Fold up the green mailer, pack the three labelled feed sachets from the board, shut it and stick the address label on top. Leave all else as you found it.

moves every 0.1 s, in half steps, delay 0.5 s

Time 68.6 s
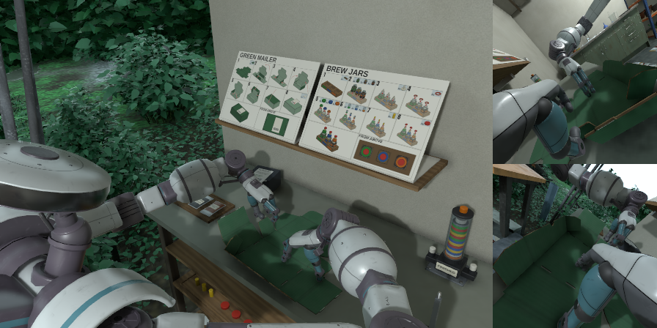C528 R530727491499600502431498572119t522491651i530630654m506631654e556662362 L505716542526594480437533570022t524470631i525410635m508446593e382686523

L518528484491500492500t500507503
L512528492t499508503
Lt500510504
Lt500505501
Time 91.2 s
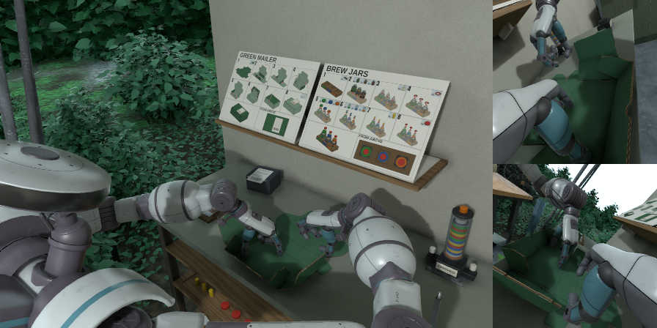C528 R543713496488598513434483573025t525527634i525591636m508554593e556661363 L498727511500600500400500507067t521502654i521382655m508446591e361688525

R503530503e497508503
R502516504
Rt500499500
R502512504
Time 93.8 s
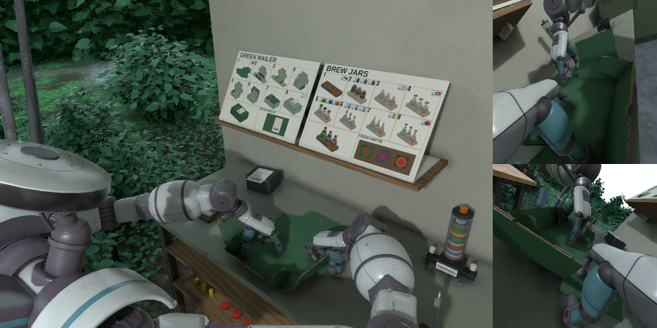C528 R547730494492599509434488574028t524524634i525591636m508554593e555666364 L498727511500600501400500507068t521502654i521382655m508446591e361688525

R483484520506500508500e500500500
R482484522511500512500e500504497
R481486523514498514500t501507499
R482490524516498516500t501505500
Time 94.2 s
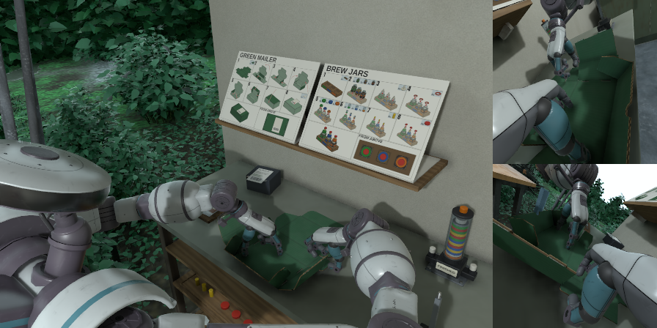C528 R547726495492599509434488574028t524524634i525591636m508554593e555664364 L498727511500600501400500507068t521502654i521383655m508446591e361688525

R482492524517500517500t501503501
R484494523517500517500t501500503
R484496523517500517500t501498504
R484498523517500517500t501496504
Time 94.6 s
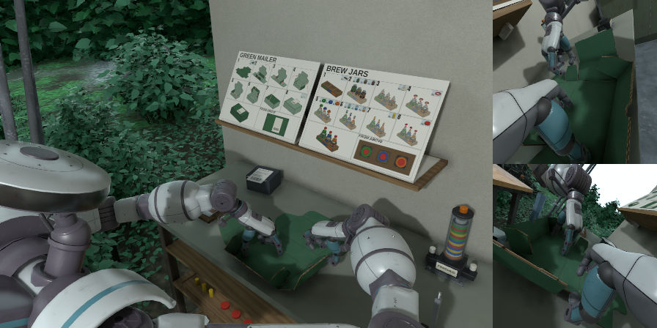C528 R545720497488598514435481574024t524528631i525591636m508554593e555664363 L498727511500600501400500506067t521502654i521382654m508446591e361688525

R484504523516500516500t501495503
R484510523513500513500t501494503
R485516524511500509500t501493503
R487518523509500508500
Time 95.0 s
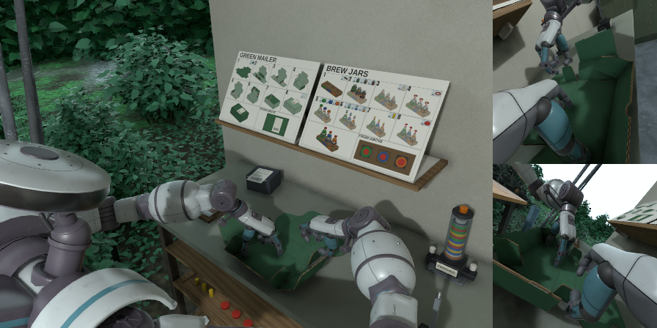C528 R541716502478594525437466570020t524533630i525591636m508554593e554669363 L498727511500600501400500507067t521501654i521382654m508446591e361688525

R488520521508500506500t500498500e492518509
R494518513503500505500e495512506
Re499502502
Rt500500499
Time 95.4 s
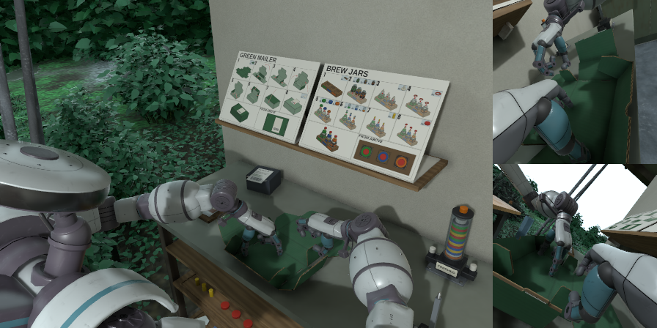C528 R537715506469588535441453566024t525528634i525591636m508554593e552675363 L498727511500600501400500507067t521502654i521382654m508446591e361688525

hold
hold
R492512516t499501500
R481518529498500499500t499501500
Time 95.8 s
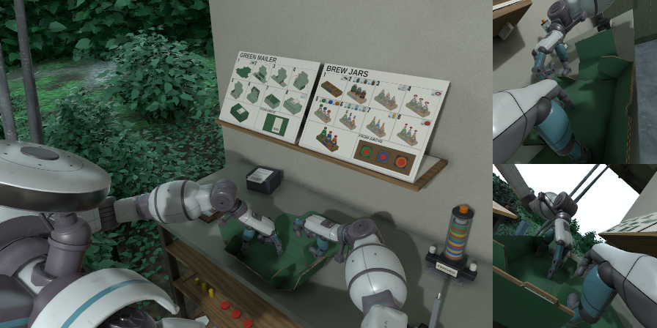C528 R534718509465585539443448563027t525525634i525591636m508554593e550679365 L498727511500600501400500507067t521502654i521382654m508446591e361688525

R475526534494500495500
R479530532488500490500t500501499
R480536527483500486500
R485532524483500486500
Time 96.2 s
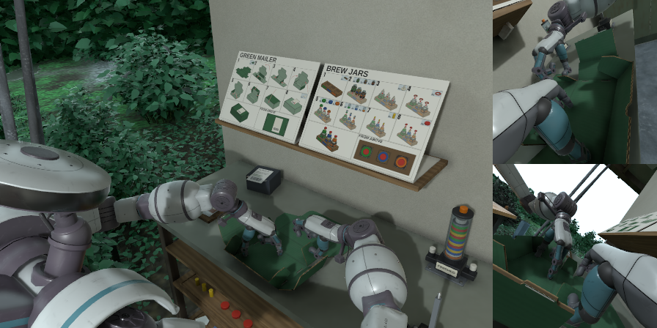C528 R534718509465585539443447563027t525525634i525591636m508554593e550680365 L498727511500600501400500507068t521502654i521382654m508446591e361688525

R503506503498500499500
R522478482514500511500e502512466
R531476471511502509500
R528486479495500496500
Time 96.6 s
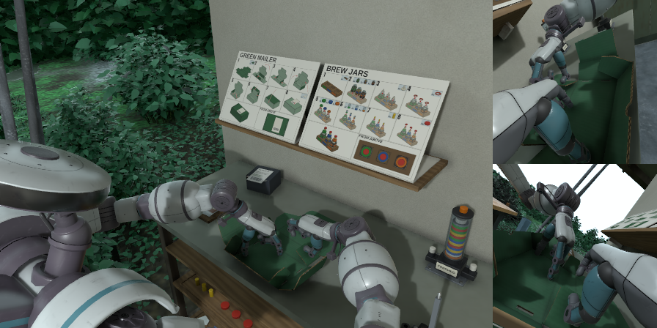C528 R530722514468588536441452565027t524526633i525591636m508554593e549679370 L498727511500600501400500507068t521502654i521382654m508446591e361688525

R520498488481500485500t500500501
R518506491472500477500
R517510488469500475500
R519508490469500475500e513434529
